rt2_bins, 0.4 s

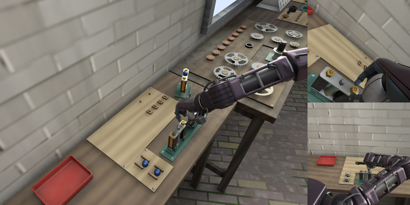R 555 -143 971, 0 0 -100, 100 10 0, 10, tips 12 23 104, 14 53 105, 6 38 58, -8 34 53, -18 34 48. Base. Camera 263 254 1536, 53 -47 -70, -66 -75 1

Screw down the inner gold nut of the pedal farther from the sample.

0 128 128 128 128 128 128 255 125 135 127 131 121 127 128 128 128 128 128 128 128 128 128 128 128 128
